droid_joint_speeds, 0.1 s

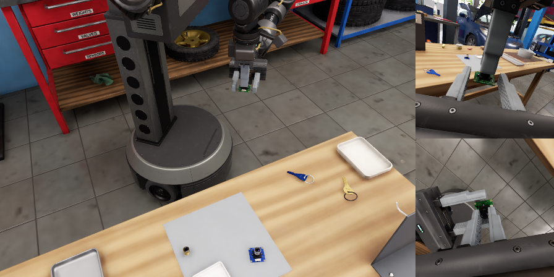R joints -43 137 46 129 -63 20 157, 420 -321 880, 0 0 -100, 17 -99 0, 13. L joints 65 -5 -101 91 15 -15 -116, 419 -318 853, 16 -99 0, -99 -16 0, 46. Torso joints 565. Camera 601 -1041 1393, -27 65 -71, 94 35 -4

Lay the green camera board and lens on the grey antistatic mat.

[0.14, -0.13, -0.10, -0.08, -0.10, 0.09, -0.24, 0.90, 0.00, 0.19, -0.02, 0.27, 0.04, -0.06, -0.06, 0.58, 0.000]
